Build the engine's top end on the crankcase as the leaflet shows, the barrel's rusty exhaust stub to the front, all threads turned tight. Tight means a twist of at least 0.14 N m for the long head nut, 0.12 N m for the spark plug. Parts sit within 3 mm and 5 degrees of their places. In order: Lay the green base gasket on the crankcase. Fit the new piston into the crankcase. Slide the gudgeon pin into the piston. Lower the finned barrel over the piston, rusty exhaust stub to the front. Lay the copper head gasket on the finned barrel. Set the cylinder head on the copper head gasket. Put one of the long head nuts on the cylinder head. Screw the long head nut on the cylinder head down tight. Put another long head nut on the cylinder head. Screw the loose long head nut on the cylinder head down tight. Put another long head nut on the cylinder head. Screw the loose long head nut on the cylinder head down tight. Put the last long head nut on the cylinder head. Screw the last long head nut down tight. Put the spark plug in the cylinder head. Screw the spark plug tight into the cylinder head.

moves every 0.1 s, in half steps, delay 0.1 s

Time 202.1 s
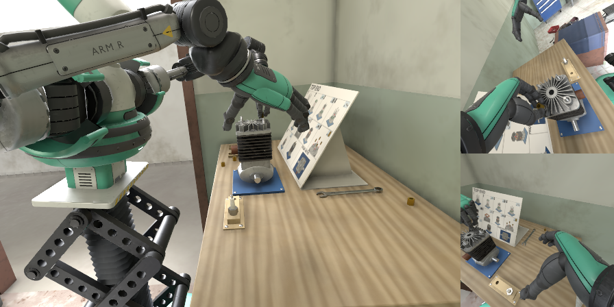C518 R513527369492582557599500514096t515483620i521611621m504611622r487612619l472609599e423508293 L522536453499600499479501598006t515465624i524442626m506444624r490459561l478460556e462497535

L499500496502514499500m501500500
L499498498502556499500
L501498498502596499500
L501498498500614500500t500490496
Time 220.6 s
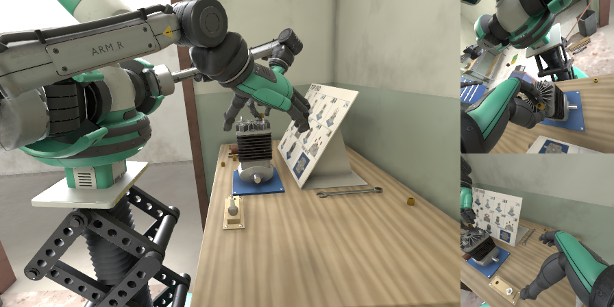C518 R513527369492582557599500514096t515483620i521611621m504611622r487612619l472609599e423508293 L522536453499600500587501550020t515471624i524436625m506436625r490459565l479461559e483499513

L498500501500480500500e490494516
L498500501500436500500
L498500501502400499500
L499500502500386500500e431498583
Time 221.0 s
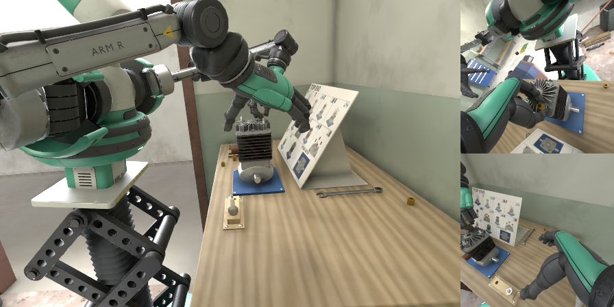C518 R513527369492582557599500514096t515483620i521611621m504611622r487612619l472609599e423507293 L522537452499600501561500580020t515471624i524436625m506436625r490460566l479461559e477499521

L499498502499384498500
L498498501499384498500
Re500502500 L498500499499386498500e429488555
L499500498498388499500
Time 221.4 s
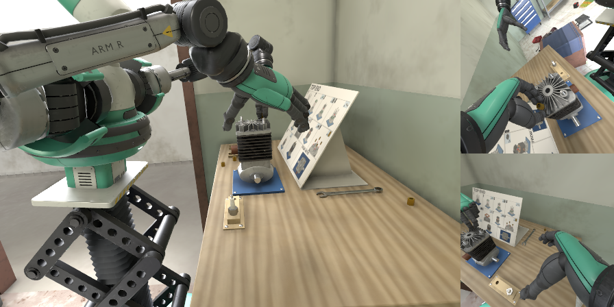C518 R513527369492582557599500514096t515483620i521611621m504611622r487612619l472609599e423507293 L522537453499600501492499600020t515471624i524436625m506436625r490460566l479461559e466498532

L498498499498392499500
L498498499499396498500
L499500498500398500500e491470498
L499500498500398500500
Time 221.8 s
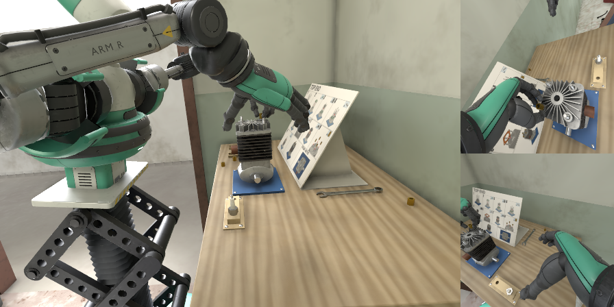C518 R513527369492582557599500514096t515483620i521611621m504611622r487612619l472609599e423508293 L522537453499600500419499559020t515471624i524436625m506436625r490460566l479461559e456493538

L499498498500396500500t500499500m500501500
L500500500502392499500t500495500i500504500m500505500e547452448
L502500499502386499500
L500500500502384499500t500496500i500504500m500505500e562442415
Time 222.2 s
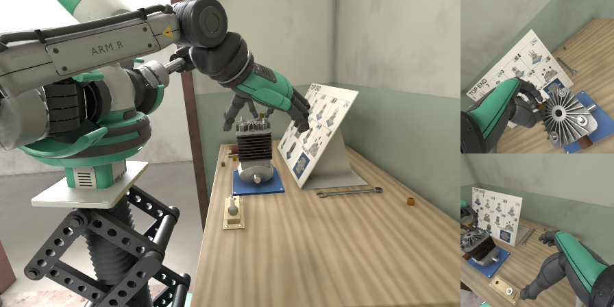C518 R513527369492582557599500514096t515483620i521611621m504611622r487612619l472609599e423508293 L522537453499600499400499496015t515468624i524438625m506439626r490460566l479461559e461487532

L499498498502386499500m500501500
L500498500502450499500t501490497i499504499m500505498r500500499l500500499
L500500500502540501500t502480492i498509497m500510495r500500497l501500498
L497500503501596502500t503476489i498511495m499513493l501499497e449534574
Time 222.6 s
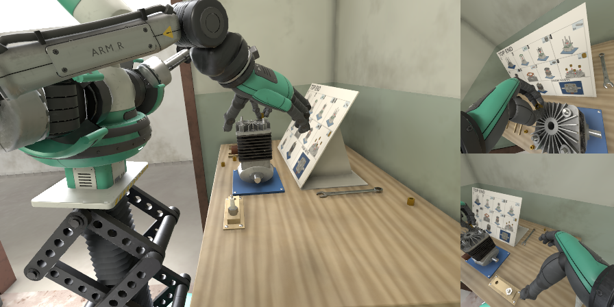C518 R513527368492582557599500514096t515483620i521611621m504611622r487612619l472609599e423508293 L522537452500600499415500448007t516464624i523442625m506441625r490460565l478461559e472479518

L497498505500614500500t501479491i499507497m499511494r500500497
L501498504500614500500t499479491i499508497m500511494r500500497l501500497
L502498501500610500500t497479491i498509497m500512494r500500497l500500498
L502498501500606500500t496480491i498508497r500500497l500500498e463536536
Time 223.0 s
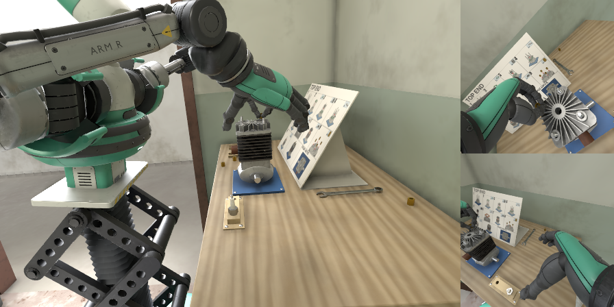C518 R512527369492582557599500514096t515483620i521611621m504611622r487612619l472609599e423507293 L522537452499600500403499524001t520460623i523445623m506443624r490460561l479461555e461488533

L502496501498604501500t496481492i499506498m500511495r500499497l500500498
L504496501498602501500t494485494i499504498m501509496l500499498
L506496500498602501500t494487494i499503498m501508496r500499498l500499498
L506496500498606501500t493489495i499502499m500507497
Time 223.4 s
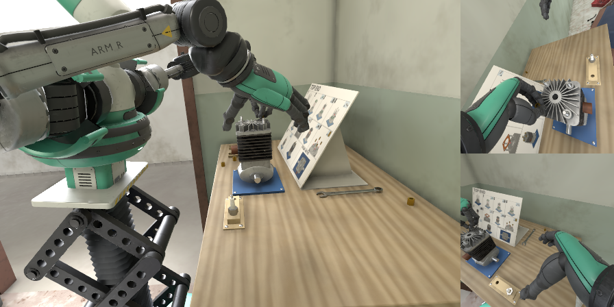C518 R512527369492582557599500514096t515483620i521611621m504611622r487612619l472609599e423508293 L521537453499600501445499583001t520461623i523445624m506443625r490459558l479460553e457495538

L506496498498610501500t492490496i500502499m500506497r499499499l500499499
L506496498496616501500m500507497r499499499
L505496496496618501500t492488495i499503499m500508496l500499499
L505496496498618501500
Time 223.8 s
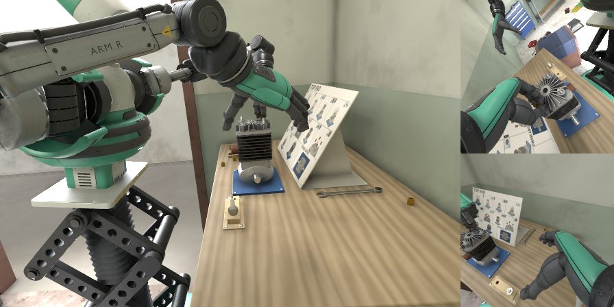C518 R512527369492582557599500514096t515483620i521611621m504611622r487612619l472609599e423508293 L522537453500600500521500598003t518461623i524445623m506442625r490458557l478459551e467499532

L505496494498616501500r500498499e572496414
L504496493499602502500t495491496m500506497r500499499
L502496493501524502500t498497499i500501500m500502499r500501500e514488477
L500496494500440500500t500501500i500499500m500499500
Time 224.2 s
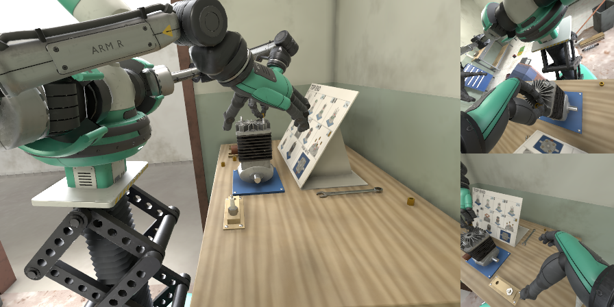C518 R513527369492582557599500514096t515483620i521611621m504611622r487612619l472609599e423507293 L522537454500600500578500563004t518462623i523444624m506442625r490458556l478458551e481499516

L500496494500396500500t500501500e439492575
L501496496498386501500t500501500i500499499m500498500
L499498498498384501500t500501500i500498500m500498500
L499498498500384500500t500501500i500497500m500497500
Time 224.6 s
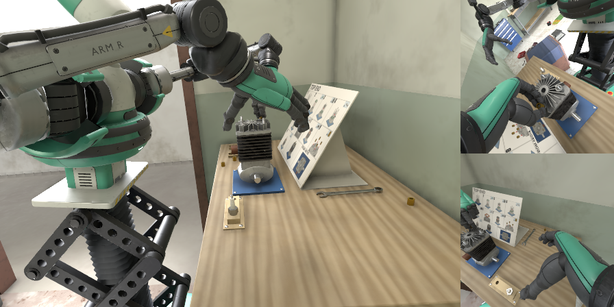C518 R513527369492582557599500514096t515483620i521611621m504611622r487612619l472609599e423508293 L522537453500600500511500599010t518465624i524441624m506439625r490459556l478458551e467498531

L499498498500388500500t500501499e434482545
L497498497499392498500
L497500497499396498500i500501500
L499500498498398501500
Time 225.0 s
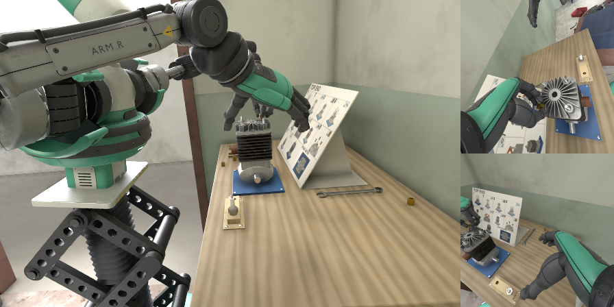C518 R513527369492582557599500514096t515483620i521611621m504611622r487612619l472609599e423508293 L522537453500600501445499583013t518467623i524439624m506438625r490459556l478458551e458496537

L499500498498398501500t499501501i500500501m500499500r500500503l500500502
L500500500500396500500i500499500e521458473
L502500499502392499500t497500501i500501501m501504500r500501509l501503508
L502498499502388499500t497498501i500503501
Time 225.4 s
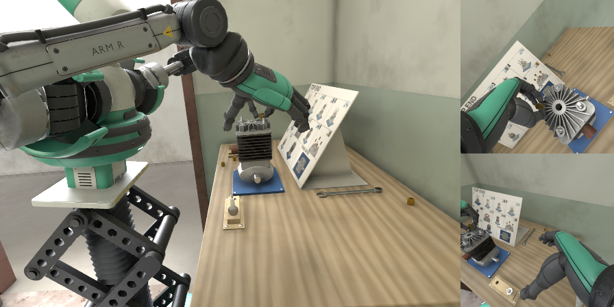C518 R513527369492582557599500514096t515483620i521611621m504611622r487612619l472609599e423508293 L522537453499600499403499524014t518468624i524439624m506437625r490459559l478458553e458490536

L499500498502384499500t498497501m500505500e564446420
L500500500502384501500t500498500i500501500m500501500
L500498500502418501500t501490497i499504498m500505498r500500499l500499499
L500498500502502501500t500498500i500501500m500502500r500500501l500500501e501496498
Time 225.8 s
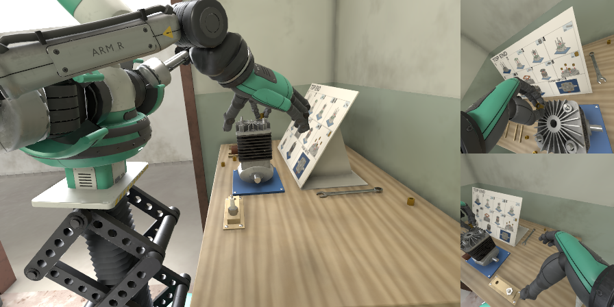C518 R513527369492582557599500514096t515483620i521611621m504611622r487612619l472609599e423508293 L522537452500600499415499447009t515466625i524442626m506441625r490460566l479461559e469480522

L498500501502578501500t500497500i500501500m500501500l500500501e459520558
L499498502500610500500t501492498i500502500m500504499r500500499l500500499
L501500502500614500500t501491497i499504499m500504498r500500497l501500497
L502500499500610500500m500505498
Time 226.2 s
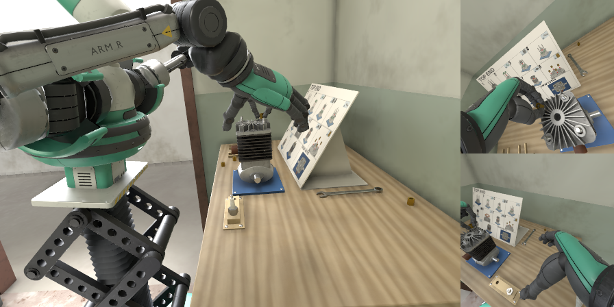C518 R512527369492582557599500514096t515483620i521611621m504611622r487612619l472609599e423508293 L522537453499600500400499496006t515464625i524443626m506442626r490460565l478461559e465483528

L502500499500606500500t500494499m500503499r500500497l501499497e458540542
L502498499498604501500t500495499i500503499r500500497
L502498499498602501500t500496499i500501500m500501500r500499498
L502498499498602501500
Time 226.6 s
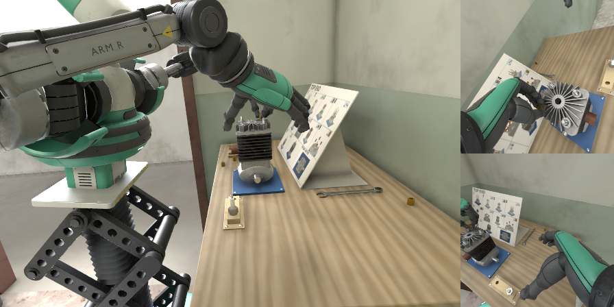C518 R513527369492582557599500514096t515483620i521611621m504611622r487612619l472609599e423508293 L522537453499600500426499567006t516465625i524444625m506443625r490460561l479460555e456492538

L502498499498604499500t499497499r500499501l500500501
L501498498498610499500l500500502
L502498499500614500500m500501499r500500502
L502500499500616500500
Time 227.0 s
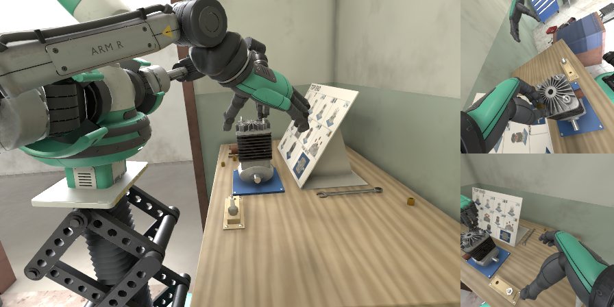C518 R513527369492582557599500514096t515483620i521611621m504611622r487612619l472609599e423508293 L522537453500600500502500600008t516466625i524443626m506443626r490459563l479460557e466499533

L499500498500618500500l500501501
L499500498500618500500t498497499i500501499m500500501r500500501e575502417
L499500498502618501500m500500501e569488408
L499500498502588501500t499499500i500501500m500501500
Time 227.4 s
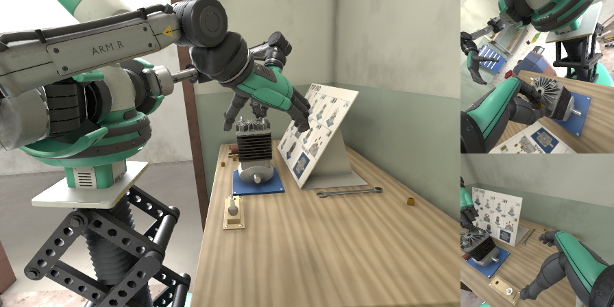C518 R513527369492582557599500514096t515483620i521611621m504611622r487612619l472609599e423508293 L522537453500600498576501565008t516466625i524442626m506442626r490459564l479461558e480499517

L499498498502542501500t501500500i500501500m500500499r500500499l500499500
Lt501501500i499500500m500499499
Lt501502500i499499500m500497500
L499500502502502499500t501502500i500498500m500497500
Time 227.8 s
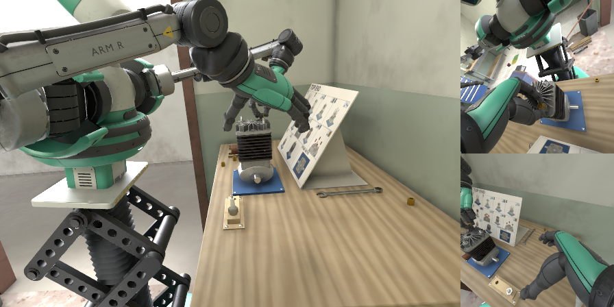C518 R513527369492582557599500514096t515483620i521611621m504611622r487612619l472609599e423508293 L522537452499600499587501550010t515467625i524441626m506442625r490459563l478460557e483499513

Lt501503500i500497500m500496500
Lt500504500i500494500m500495500r500500501l500501501
Lt499503499i500496499r500500502
Lt499501499m500498500
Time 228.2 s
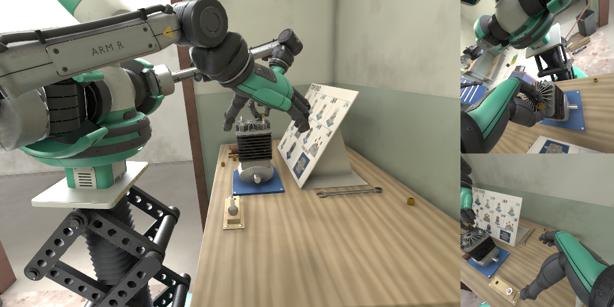C518 R513527369492582557599500514096t515483620i521611621m504611622r487612619l472609599e423508293 L522537453500600499587501549020t516471625i524436626m506436625r490459564l478461558e483499513

Lr500500502l501500501
hold
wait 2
L500500500500452500500e475494537
L498500501502406499500
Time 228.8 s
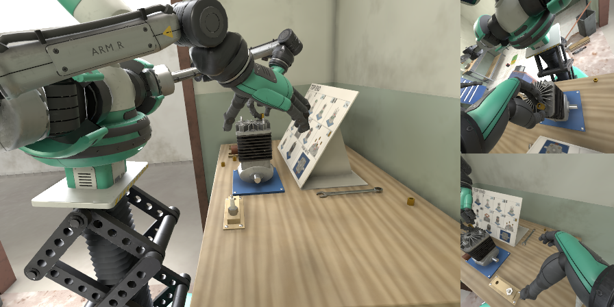C518 R513527369492582557599500514096t515483620i521611621m504611622r487612619l472609599e423508293 L522537453500600499587501549020t515471624i524436625m506436625r490459566l479461559e483499513

L497498503500386500500
L497498503498384501500e428496580
L498500501500382500500
L499500498500384500500
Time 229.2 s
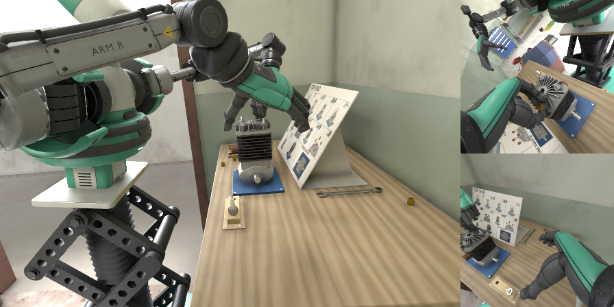C518 R513527369492582557599500514096t515483620i521611621m504611622r487612619l472609599e423508293 L522537453499600501521500598020t515471624i524436625m506436625r490459566l479461559e468498531

L499498498499388498500
L498498501499392498500e445482533
L498498499499394498500
L498498499499398498500
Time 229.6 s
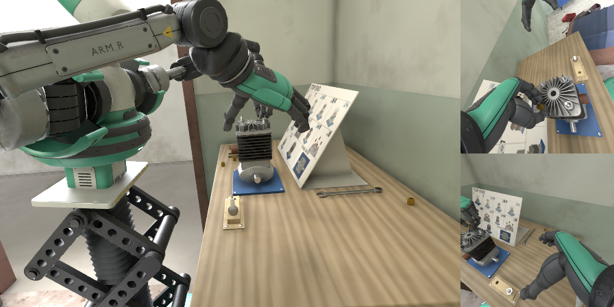C518 R513527369492582557599500514096t515483620i521611621m504611622r487612619l472609599e423508293 L522537453499600501445499583020t515471624i524436625m506436625r490459566l479461559e457495538

L499498498499398498500
L499500498499396498500e520460475
L499500498499392498500t500496500i500503500m500504500
L499498498500388500500i500504500m500505500
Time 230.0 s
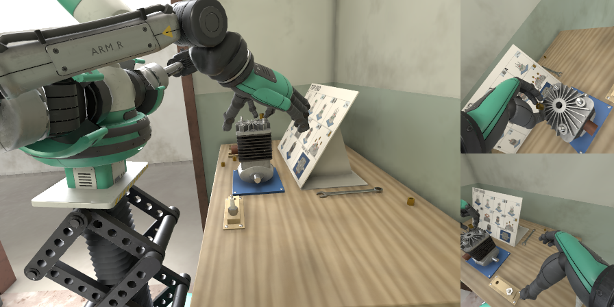C518 R513527369492582557599500514096t515483620i521611621m504611622r487612619l472609599e423507293 L522537453499600499403499524020t515471624i524436625m506436625r490459566l479461559e460487534

L500500500502386499500t500496500i500504500m500505500e562444421
L502498499502384499500t500496500i500504500m500504500
L500498500502418499500t500499500i499500500m500501500
L499500498502504501500t501489496i499504498m500505497r500500499l500500499
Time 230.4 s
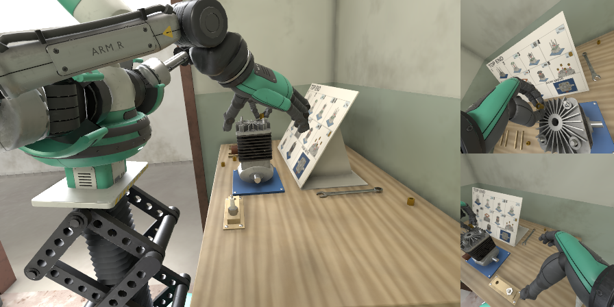C518 R513527369492582557599500514096t515483620i521611621m504611622r487612619l472609599e423508293 L522537452500600499415500447010t515467624i524441625m506442625r490459566l479461559e471479518

L498500501502578501500t502480492i498508497m499509495r500500497l500500497e461526558
L497500505501610502500t501486495i499506498m499507496
L499498504500614500500t500484494i499505498m499509496r500500497l501500497e436548578
L501498502500612500500t499480492i499509497m500511495r500500497l501499498
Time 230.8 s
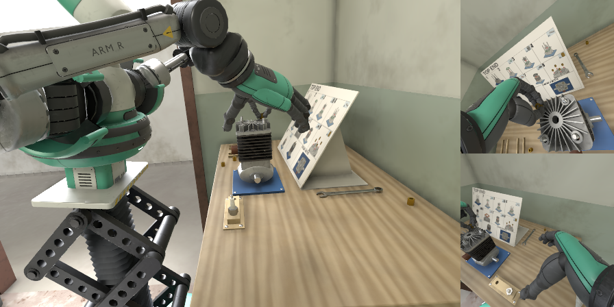C518 R512527369492582557599500514096t515483620i521611621m504611622r487612619l472609599e423508293 L522537452499600500400499496004t518462623i523443624m506442624r490459563l479461557e462486532

L502498501500608500500t499477489i499510496m500512494l501499498
L503498503498604501500t499475488i499510496m500513493r500500497l500500498
L503496503498602501500t498476489i498508497m499513494l500500498
L504496501498600501500t497479491i498506498m499513494r500499497l500500498
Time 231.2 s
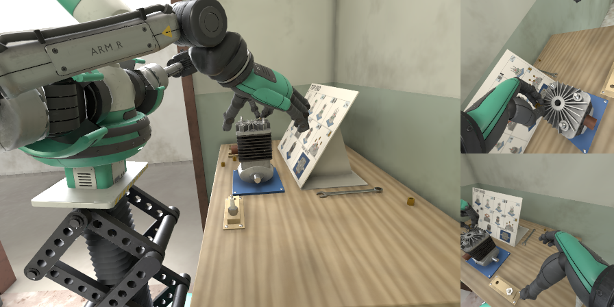C518 R512527369492582557599500514096t515483620i521611621m504611622r487612619l472609599e423508293 L521537453499600501426499567002t519461623i523446623m506442624r490459560l479460554e457495538

L506496500498602501500t496482492i498505498m499512494l500499498
L506496500496606501500t495484493i499504498m500510495r499499498
L506496500496610501500t494487495i500503499m500508496r499499498l500499499
L506496498498614501500t493488495i500503499l500499499
